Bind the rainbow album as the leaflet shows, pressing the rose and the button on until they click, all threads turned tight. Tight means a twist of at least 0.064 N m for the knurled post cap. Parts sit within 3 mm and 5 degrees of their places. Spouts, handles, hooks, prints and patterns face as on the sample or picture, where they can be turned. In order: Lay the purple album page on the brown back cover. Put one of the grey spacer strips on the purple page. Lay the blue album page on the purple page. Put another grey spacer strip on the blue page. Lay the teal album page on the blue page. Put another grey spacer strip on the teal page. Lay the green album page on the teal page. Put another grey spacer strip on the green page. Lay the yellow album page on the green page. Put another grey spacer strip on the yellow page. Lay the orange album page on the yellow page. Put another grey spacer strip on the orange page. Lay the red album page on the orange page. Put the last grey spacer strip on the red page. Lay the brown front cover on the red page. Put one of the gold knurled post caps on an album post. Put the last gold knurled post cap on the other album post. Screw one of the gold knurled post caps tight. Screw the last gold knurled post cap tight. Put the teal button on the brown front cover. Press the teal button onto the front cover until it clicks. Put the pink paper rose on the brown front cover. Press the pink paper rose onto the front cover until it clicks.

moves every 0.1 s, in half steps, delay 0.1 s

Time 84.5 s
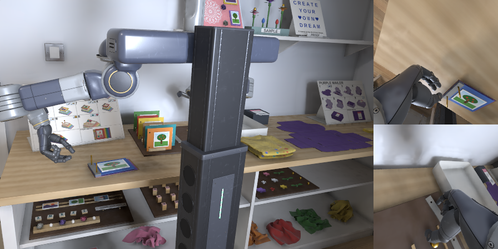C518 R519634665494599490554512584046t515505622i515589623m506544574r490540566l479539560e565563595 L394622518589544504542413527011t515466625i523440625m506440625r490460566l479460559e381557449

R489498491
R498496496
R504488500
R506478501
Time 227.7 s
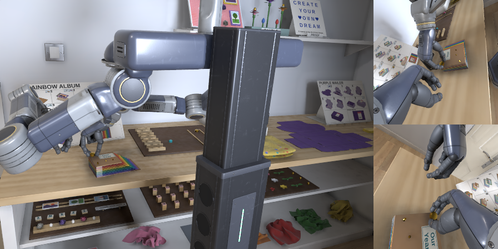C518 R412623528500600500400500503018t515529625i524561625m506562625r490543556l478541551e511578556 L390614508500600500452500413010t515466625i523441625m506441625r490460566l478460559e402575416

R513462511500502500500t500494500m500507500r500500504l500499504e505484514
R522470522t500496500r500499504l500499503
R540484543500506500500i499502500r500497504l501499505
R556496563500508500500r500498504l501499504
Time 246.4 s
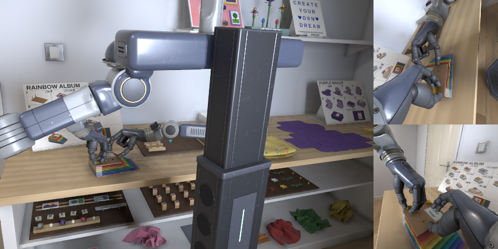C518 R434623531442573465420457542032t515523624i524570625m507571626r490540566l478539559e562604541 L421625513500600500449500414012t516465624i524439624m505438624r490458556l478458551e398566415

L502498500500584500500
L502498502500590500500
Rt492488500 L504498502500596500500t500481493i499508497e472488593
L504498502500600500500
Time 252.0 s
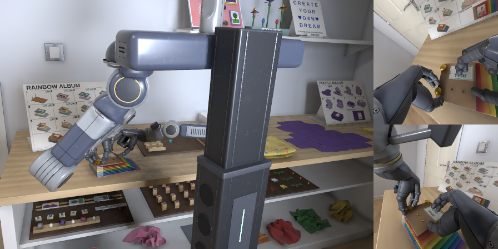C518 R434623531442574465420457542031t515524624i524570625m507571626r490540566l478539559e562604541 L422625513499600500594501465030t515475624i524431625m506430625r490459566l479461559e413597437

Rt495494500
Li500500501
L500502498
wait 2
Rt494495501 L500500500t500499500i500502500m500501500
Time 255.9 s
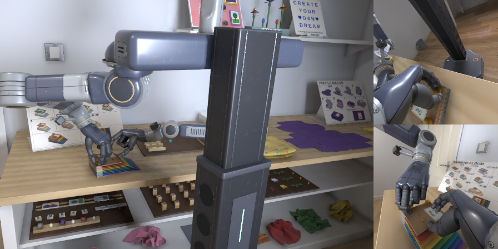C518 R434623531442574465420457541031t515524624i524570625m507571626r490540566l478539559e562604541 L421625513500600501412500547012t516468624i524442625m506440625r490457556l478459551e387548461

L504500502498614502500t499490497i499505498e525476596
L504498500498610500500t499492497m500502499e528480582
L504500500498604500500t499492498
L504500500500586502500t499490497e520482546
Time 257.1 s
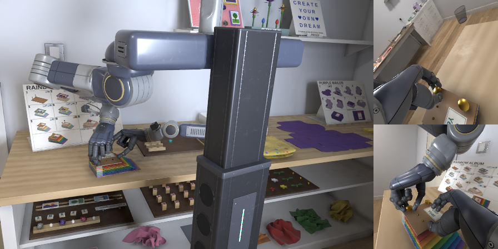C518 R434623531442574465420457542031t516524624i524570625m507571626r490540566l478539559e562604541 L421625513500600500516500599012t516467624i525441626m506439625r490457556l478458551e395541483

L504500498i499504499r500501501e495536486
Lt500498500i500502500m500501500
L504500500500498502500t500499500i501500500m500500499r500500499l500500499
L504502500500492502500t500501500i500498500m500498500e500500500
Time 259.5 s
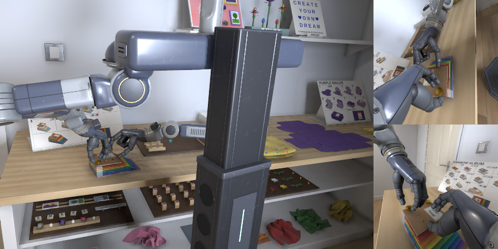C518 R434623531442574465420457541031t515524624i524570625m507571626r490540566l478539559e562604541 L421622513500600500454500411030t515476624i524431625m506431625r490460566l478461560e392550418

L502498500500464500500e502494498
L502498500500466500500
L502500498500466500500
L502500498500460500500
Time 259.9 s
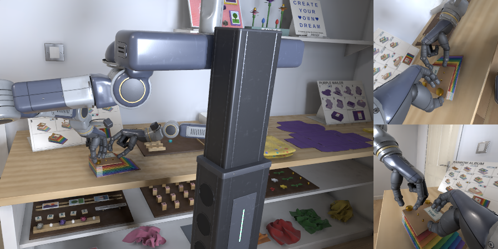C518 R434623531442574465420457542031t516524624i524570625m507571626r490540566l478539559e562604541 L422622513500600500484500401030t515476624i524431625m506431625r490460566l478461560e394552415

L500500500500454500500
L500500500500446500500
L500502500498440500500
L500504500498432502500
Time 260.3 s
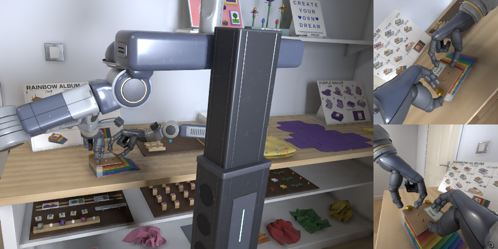C518 R434623531442574465420457541031t516524624i524570625m507571626r490540566l478539559e562604541 L422622513500600500521500402030t515476624i524431625m506431625r490460566l478461560e401570413

L500506502500424502500e534596547
L502510502500418502500
L502512500500414500500
L502510500500422500500
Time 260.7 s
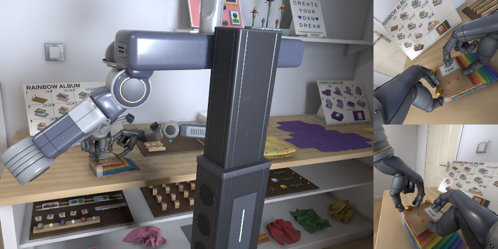C518 R434623531442574465420457541031t516524624i524570625m507571626r490540566l478539559e562604541 L422624513500600501572501431030t515476624i524431625m506431625r490460566l478461560e410592426

L502508500498438500500e539556571
L502506498496462500500
L502504498498486500500
hold
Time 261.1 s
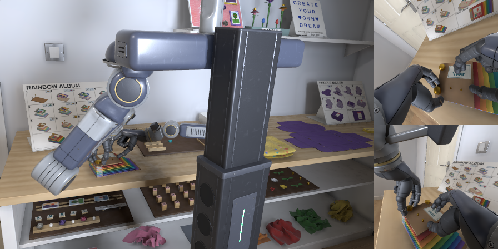C518 R434623531442573465420457542031t516524624i524570625m507571626r490540566l478539559e562604541 L422625513500600500594500465030t515476624i524430625m506431625r490460566l478461560e416600436

Rt494489501
Lt500498500i500501501m500502500
L498500500t500495500i500509500m500505500
L498500500500504500500i500505500m500505500
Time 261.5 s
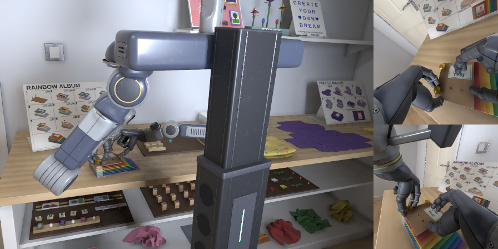C518 R434623531442573465420457542031t516524624i524570625m507571626r490540566l478539559e562604541 L422625513500600500594500465028t515475624i524431626m506432625r490460566l478461560e416600436

L498500500500506500500t500495500i500506500m500505500
L500500498500508500500t500496500i500503500m500505500
L500500498500514500500i500501500m500501500
L500500498500522500500t501488497i499505498m500505498r500500498l501500499
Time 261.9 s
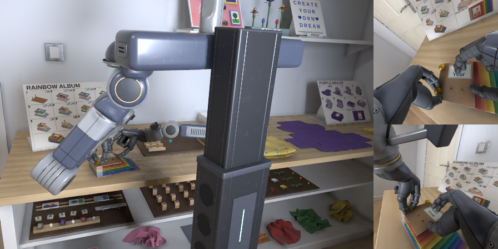C518 R434623531442573465420457542031t516524624i524570625m507571626r490540566l478539559e562604541 L422625513500600500591500460017t515470625i524438626m506438625r490460566l478461560e415599434

Rt493489501 L500500500500540502500t502478492i498510496m499509495r500500497l501500497
L500500500500560502500t502477491i498511496m499510495
L498498498500572500500t502477490i498511496r500500497l501500497
L498498498500576500500t501475489i498512495m500510495r500500497e456410434
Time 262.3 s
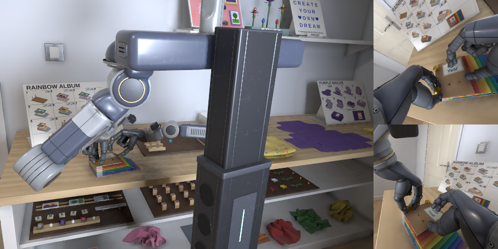C518 R434623531442573465420456542031t515524625i524570625m507571626r490540566l478539559e562604541 L422625513500600500566500425011t517466624i523440625m505441624r490460563l479461557e407587422

L498498500500572500500r500500497l500500498
Rt494488500 L498498500500568500500t500474489i498515495m500512495r500500497l500500498
L500498500502562498500i498514495l500500498
L500498500502554498500t499476490m500511496r500499497l500499498e462400497
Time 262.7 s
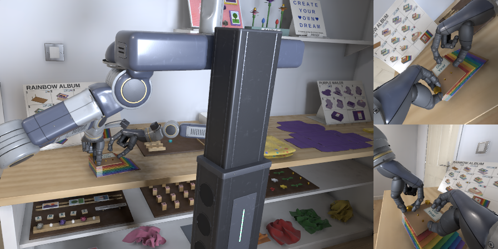C518 R434623531442573465420457542031t516524624i524570625m507571626r490540566l478539559e562604541 L421625513500600500520500402010t517466623i523440625m506441624r491460559l479461554e399566414

L500498500500548500500t498480493i499510497m500508497l500499498
L500498500500544500500t497489496i499506498m500504498r499499497l500499498
L500498500500542500500t496494498i499503499m500502499l500499498
L500498500500538500500t497495498r499499499
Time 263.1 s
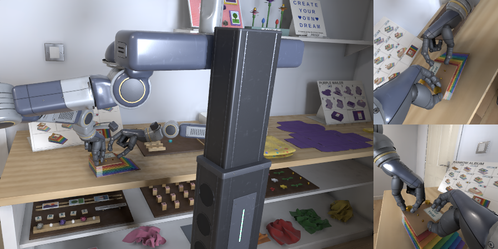C518 R434623531442573465420457542032t516524624i524570625m507571626r490540566l478539559e562604541 L421625513500600500485500401012t516467624i524440625m506440625r490459556l478459551e391546419

L500500500500538500500r500498500l500499500
Re502500500 L498500500500540500500t499488496i499507498m500506498e491464529
L498500500500544500500t500478492i499511496m500510495r500499501
L500498500500550500500t501473489i498514495m500512494r500499500
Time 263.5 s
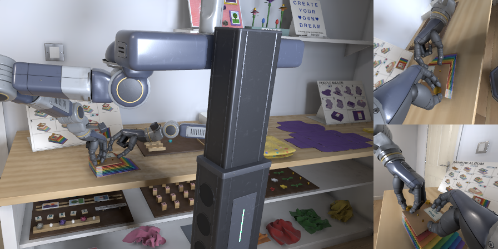C518 R434623531442573465420457542031t516524624i524570625m507571626r490540566l478539559e562604541 L421625513499600500460499408012t515467624i524440625m506440624r490458556l478458551e389536425

Rt494489501 L500498500500558500500t501474490m500511495
L500498502500564500500t501476490e496548522
L502498502500570500500t500479492i497512496m500510496
L502498500500574500500t500482493i498509497m500508497e489524557
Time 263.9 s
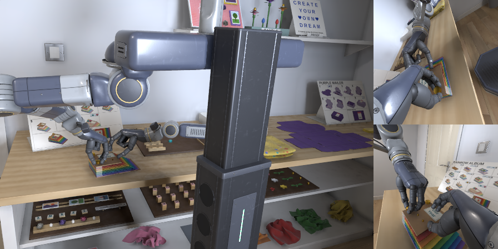C518 R434623531442573465420457542031t516524624i524570625m507571626r490540566l478539559e562604541 L421625513499600500424500435011t515466624i524440625m506440624r490457556l478458551e389547426

L502498500498582500500t499486495i498508498m500506498r500500499
L502498500498588500500t499490497i499506498m500505498
L504498500498594500500t499493498i499505499m500504499e493502597
L504500500498600500500t499495499i499503499m500503499
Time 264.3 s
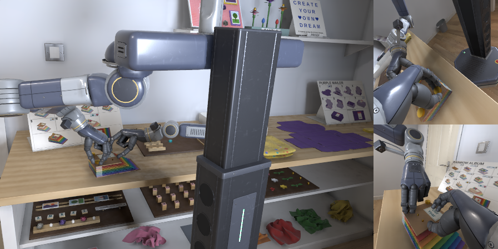C518 R434623531442573465420457542031t516524624i524570625m507571626r490540566l478539559e562604541 L421625513500600500400500503012t515467624i524440625m507440625r490457556l478458551e386551446

Rt493489500 L502500500500604500500t499496498m500502499e506490606
L502500500500606500500t499497499i499502499m500501499r500500501
L502500500500608502500t500498500i500501500r500501503l501501502e519486597
L502498500500608502500t500494498i499503499m500502499r500501504l501501503e522476588
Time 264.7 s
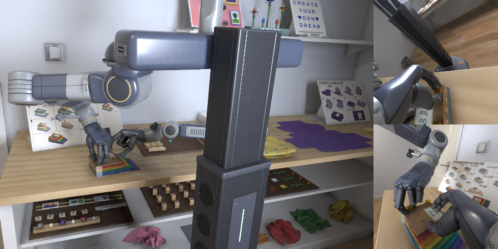C518 R434623531442573465420457542032t516524624i524570625m507571626r490540566l478539559e562604541 L421625513500600501433500575014t515468624i524440625m507440625r490457557l478459552e389549467

Rt493490501 L502500500498604502500t501487496i499506498m500505498r500501502
L502500500498598500500t501484495i498508497m499507497r500500499l500500499e521484556
L502498498500582500500t501486496
L502498498500562500500t501484495i498509497m500508497r499499498e513482529
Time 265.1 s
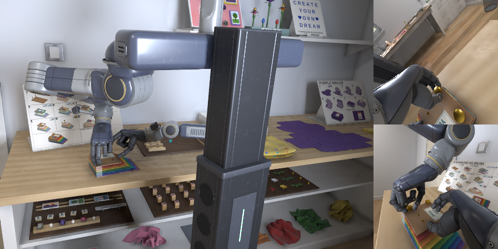C518 R434623531442573465420457542031t516524624i524570625m507571626r490540566l478539559e562604541 L421625513500600500500500600012t516467624i524440625m506440624r490458558l478459553e393545480

L502498498500536500500t500485495m500507497r499499498l500499499
Lt499486496i499507498m500505498l500499499
L502498498500502500500t499487496
Lt499488496m500504498
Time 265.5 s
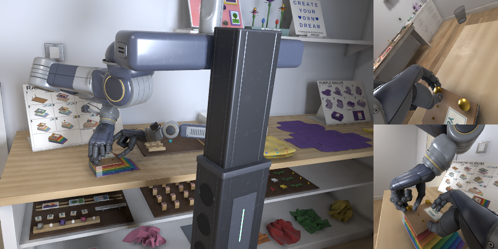C518 R434623531442573465420457542031t516524624i524570625m507571626r490540566l478539559e562604540 L421625513500600500517500599012t516467624i524440625m506441625r490457556l478458551e394543482

Lt499490497i499505498
Rt492490501 Lt499492498m500503499
Lt499495498i499503499m500502499
L502500500500498500500t500499500i500501500m500501500
L500500500500494500500t500501500i500499500m500499500
L500498500500488500500t500502500i500498500m500498500
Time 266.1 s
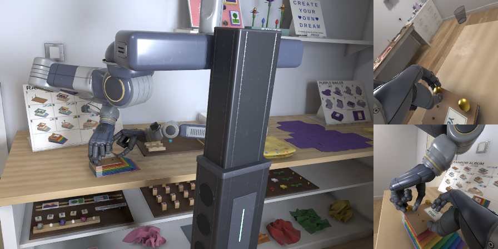C518 R434623531442573465420457542031t515524624i524570625m507571626r490540566l478539559e562604541 L421625513500600500516500599014t516468624i524439625m506440625r490457556l478458551e394543482

Rt493489500 L500498500500478500500t500503500i500497500m500496500
L500496498500458500500t500505500i500494500m500494500r500500501l500500501
L500492498500436500500t500507500i500493500m500493500r500501502l501502503e487508471
L500488498502412500500t500507500i500495500r500502506l500501503e482508455
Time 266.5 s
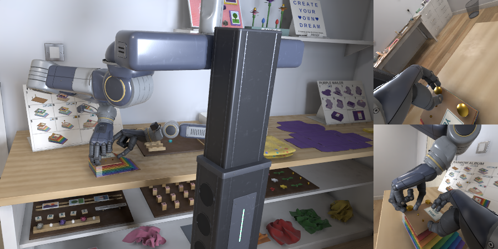C518 R434623531442573465420457542031t516524624i524570625m507571626r490540566l478539559e562604541 L421624513500600500490500600023t515472624i524434625m506435625r490457557l478458552e392545477

Rt493489501 L500488500502394500500t500503500r500501504l501502505e478514438
L500490498500388500500l500500503e477516420
L500492498500388500500t500499500r500500502l500500503e480516411
L502496498500388500500l500500502e485514399
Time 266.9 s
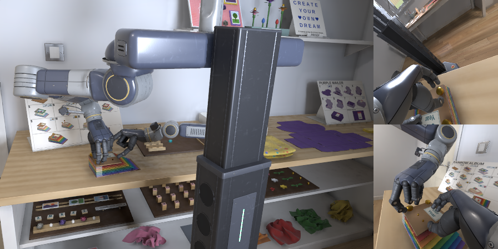C518 R434623531442573465420457542031t515524624i524570625m507571626r490540566l478539559e562604540 L421622513499600500421500562031t515477624i524431625m506431625r490459562l478460557e387548460

L502498498502388500500r500500502
L502500498502394500500r500500502l501500501e500508392
L500500498500400500500r500500502l501500501e507498403
L500500498500408500500e510488417
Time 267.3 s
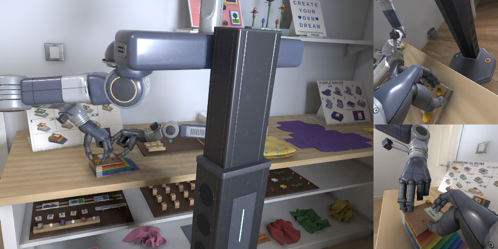C518 R434623531442573465420457542031t515524624i524570625m507571626r490540566l478539559e562604541 L421622513499600500401499483030t515476624i524431625m506431625r490459564l478460558e387549437

L502498500502414500500r500501501
L502498500502422500500r500501501l500501501e513476443
L502498500500428500500
L502500500500434500500e504448482
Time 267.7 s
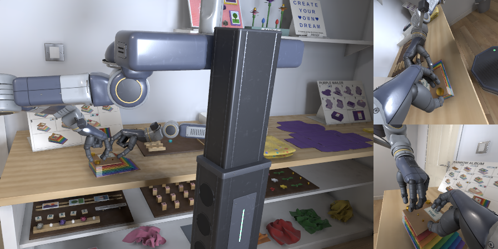C518 R434623531442573465420457542031t515524624i524570625m507571626r490540566l478539559e562604541 L421622513499600500426500432030t515476624i524431625m506431625r490460565l479461559e389545426

L502500500500442500500e501434506
L502500500500452500500
L502498500502458500500e501470506
L504498500502460498500e504524480
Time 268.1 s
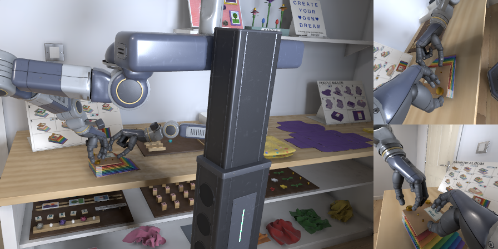C518 R434623531442573465420457542031t516524624i524570625m507571626r490540566l478539559e562604541 L421622513499600499466499406030t515476624i524431625m506431625r490460566l478461560e389531426

L504500500500458498500
L502500500500452500500
L498498502500448502500
L498500502500442502500
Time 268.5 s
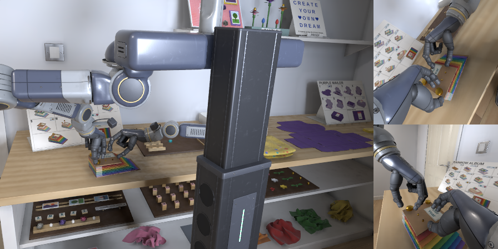C518 R434623531442573465420457542031t515524624i524570625m507571626r490540566l478539559e562604541 L422622513501600500495500400030t515476624i524431625m506431625r490460566l478461560e391544419

L500502502500436502500
Rt494489500 L500504502500428502500e528610522
L500508500500422502500
L500510500500416500500
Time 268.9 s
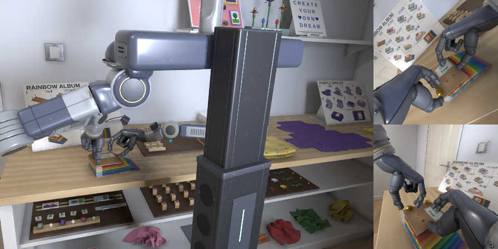C518 R434623531442573465420457542031t515524624i524570625m507571626r490540566l478539559e562604541 L421623513500600500543500409030t515476624i524431625m506431625r490460566l478461560e398569418

L502512500498414500500e528590588
L504510500498424500500e522564588
L502508502498442502500e524550570
L502504500498468502500e518530541
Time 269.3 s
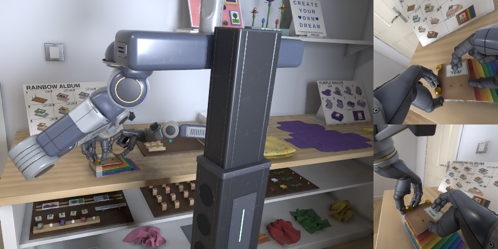C518 R434623531442573465420457542031t516524624i524570625m507571626r490540566l478539559e562604541 L421625513500600501590500456030t515476624i524431625m506431625r490460566l478461560e406591436

Rt493489501
L502500498500498500500
hold
Li499500500
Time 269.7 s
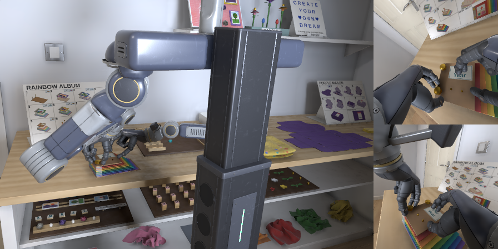C518 R434623531442573465420457542031t516524624i524570625m507571626r490540566l478539559e562604541 L421625513500600501594500465030t515476624i524431625m506431625r490460566l478461560e407592438

hold
Le520518494
Rt493490501 Le545540488
Le559548487
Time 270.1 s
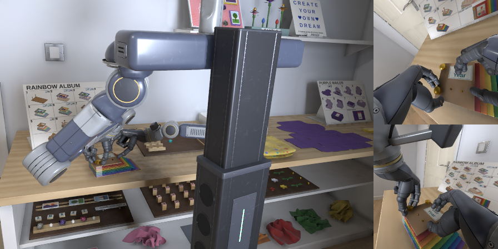C518 R434623531442573465420457542031t516524624i524570625m507571626r490540566l478539559e562604541 L421625513500600501594500465030t515476624i523431625m506431625r490460566l478461560e412597437

Le563546488
Le568542492
Li501501500e570538494
Le570534498
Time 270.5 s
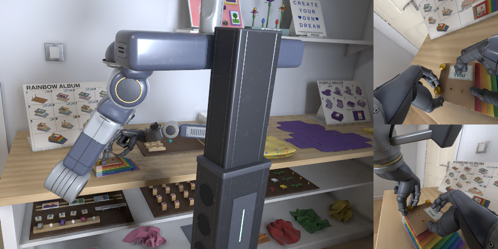C518 R434623531442573465420457542031t516524624i524570625m507571626r490540566l478539559e562604541 L421625513500600500594500465030t515476624i523431625m506431625r490460566l478461560e423604435

Le570532502
Le555522503
L500500500
Li500499500
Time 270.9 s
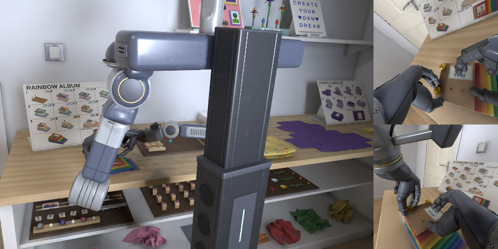C518 R434623531442573465420457542031t516524624i524570625m507571626r490540566l478539559e562604541 L421625513500600500594500465030t515476624i524432625m506431625r490460566l478461560e438611435

hold
Rt492489501
Li500500501
L500500498498502500500t500495500i500504500m500504500
L500500498498504500500i500505500
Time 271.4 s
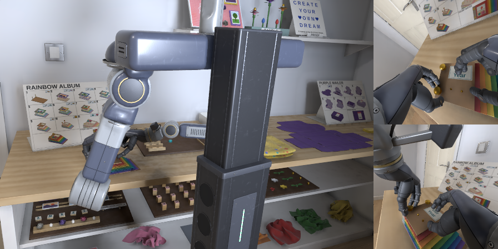C518 R434623531442573465420457542031t516524625i524570625m507571626r490540566l478539559e562604541 L421625513500600500594500465030t515476624i524431626m506431625r490460566l478461560e438611435

L500500498500506500500i500507499m500504500
L500500500500508500500t500496500i500506500m500504500
L500500500500514500500t500496500m500504500
Rt493488500 L500498500500522500500m500504500
